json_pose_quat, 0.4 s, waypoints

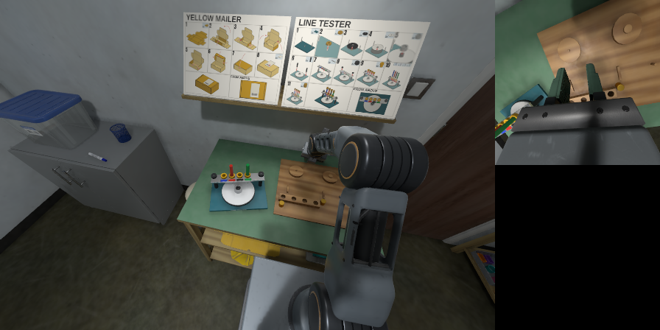R 631 23 198, 48 -5 -88, -16 -99 -3, 30. Base. Camera 17 184 774, 65 15 -74, 22 -98 0
{"arm": {"position": [0.631, 0.023, 0.198], "rotation": [0.005, 0.965, -0.081, 0.249], "gripper": 0.030}, "base": [0.000, 0.000, 0.000]}

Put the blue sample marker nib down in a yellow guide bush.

{"arm": {"position": [0.675, -0.115, 0.189], "rotation": [-0.001, 0.958, -0.036, 0.284]}}
